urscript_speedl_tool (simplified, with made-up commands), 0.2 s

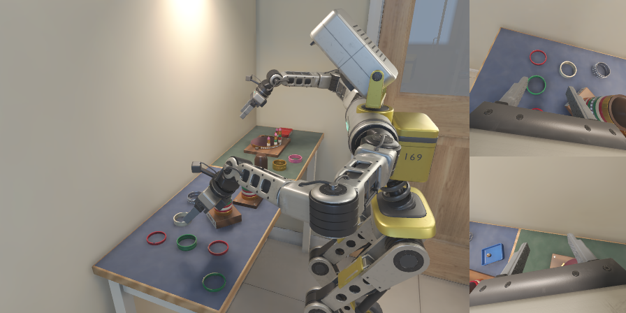R 24 445 1464, -67 74 4, 5 -1 100, 76. L -128 530 805, -60 75 28, 42 0 91, 76. Base. Camera 640, -1 41 91, 100 3 0

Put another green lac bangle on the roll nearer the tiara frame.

right: speedl(in_tool([0.000, 0.000, 0.000, 0.00, 0.00, 0.00]), a=5)
right: rq_move(79)
left: speedl(in_tool([-0.049, -0.071, 0.159, 0.00, 0.00, 0.00]), a=5)
left: rq_move(78)
set_base([0.000, 0.000, 0.00])
